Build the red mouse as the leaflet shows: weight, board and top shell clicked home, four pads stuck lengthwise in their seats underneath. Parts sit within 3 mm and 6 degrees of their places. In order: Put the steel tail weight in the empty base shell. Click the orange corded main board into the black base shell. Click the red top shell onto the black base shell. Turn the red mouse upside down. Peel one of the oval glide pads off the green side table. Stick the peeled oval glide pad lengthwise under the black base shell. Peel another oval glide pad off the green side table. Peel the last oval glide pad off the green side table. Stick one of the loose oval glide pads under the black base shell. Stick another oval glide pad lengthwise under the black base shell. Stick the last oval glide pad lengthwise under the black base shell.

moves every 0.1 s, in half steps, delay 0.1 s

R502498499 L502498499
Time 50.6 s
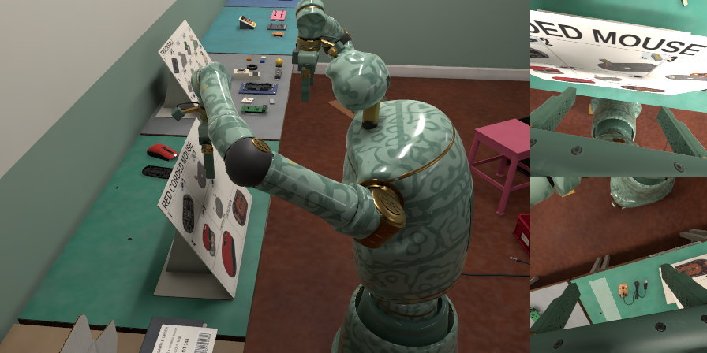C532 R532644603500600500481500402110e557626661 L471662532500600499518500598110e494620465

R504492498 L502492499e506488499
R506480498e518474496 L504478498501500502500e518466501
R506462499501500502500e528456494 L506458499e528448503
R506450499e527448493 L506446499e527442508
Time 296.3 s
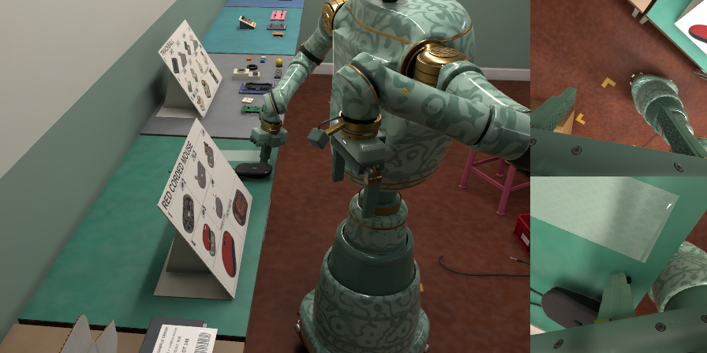C532 R498718622482598489585521549000e541646691 L540628447500600500470500595110e608595439

hold
hold
R513508507502498496500
R517506509502496496500
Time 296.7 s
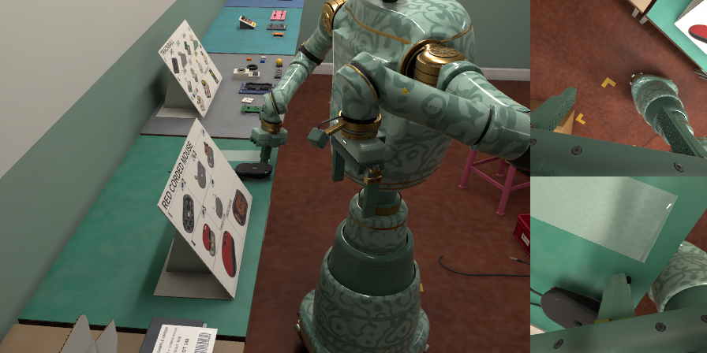C532 R498718622482598490585521549000e541646691 L540628447500600500470500595110e608595439

R519508510502492496500
R517508507502486498500
R519508508502474496500
R521508508502464496500
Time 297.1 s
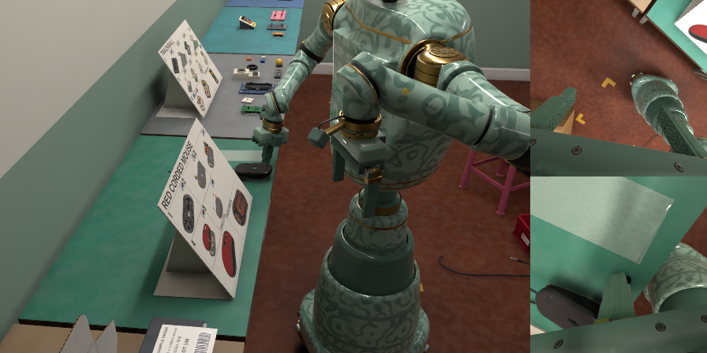C532 R500718623483598489582521554000e541644692 L540628447500600500470500595110e608595439

R521508508502460496500e495484512
R521508510502460496500
R519508512502458496500
R519508512502458496500
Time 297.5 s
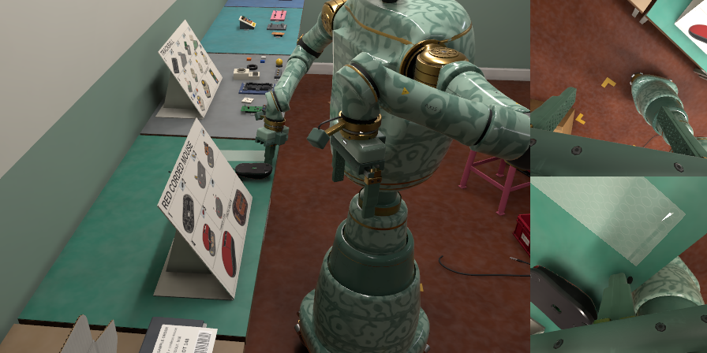C532 R502718623486598485564521574000e539640695 L540628447500600500470500595110e608595439

R519508514502460498500
R519508518502460498500
R518508520504460496500
R516508521504460496500
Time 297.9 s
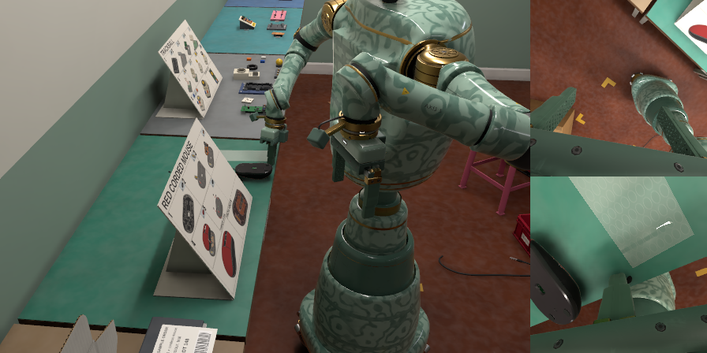C532 R505718625491598481539521590000e536635697 L540628446500600500470500595110e608595439

R514508523502464498500
R512508527504470498500
R512508529504480498500
R507506531
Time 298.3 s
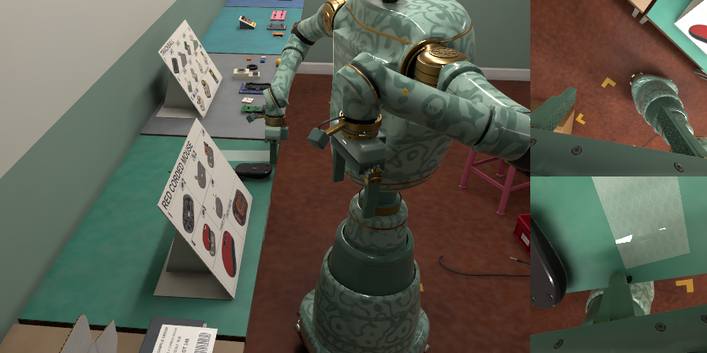C532 R506718627496598480517521596000e534630699 L540628446500600500470500595110e608595439

R507506531
R506506529
R506506527
R504506528
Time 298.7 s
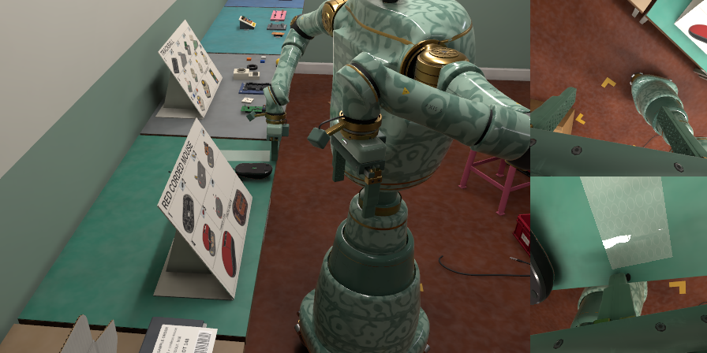C532 R508718632498598480512520597000e534626701 L540628447500600500470500595110e608595439

R504506526
R504506522
hold
R503506510
